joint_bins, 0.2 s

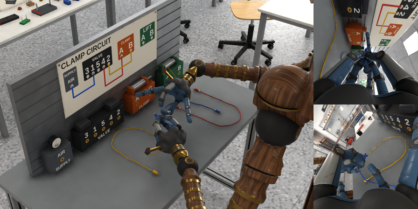R joints 52 46 -84 90 114 -59 105, 675 11 146, 0 96 -27, 0 -27 -96, 24, tips 0 -22 163, 145 0 158, 1 21 162, -143 0 161. L joints 94 36 -133 118 -72 -16 -34, 643 61 133, 87 -49 5, 34 68 65, 0, tips 0 6 178, 8 -1 181, 2 -13 179, -11 1 179. Torso joints 400. Base. Camera -217 1160 1286, 50 -62 -61, -78 -63 0

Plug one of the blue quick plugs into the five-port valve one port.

136 142 126 139 112 120 148 31 128 128 128 128 128 128 128 128 128 128 128 128 113 140 133 130 147 113 107 0 128 128 128 128 128 128 128 128 128 128 128 128 128 128 128 128
